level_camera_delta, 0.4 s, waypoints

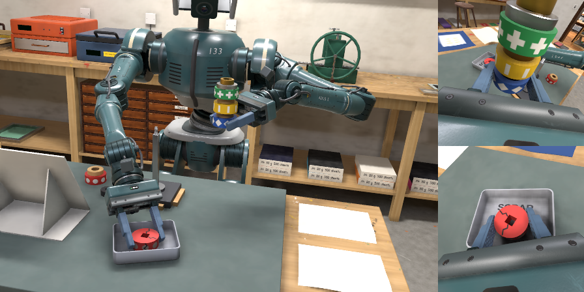R -120 503 769, 39 60 -70, -88 0 -48, 55. L 28 309 981, -79 25 -56, -58 1 82, 55. Base. Camera 546, 2 35 94, 100 -6 0

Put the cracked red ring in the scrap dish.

R500500500500500500515 L500499500500500500490 B500500500
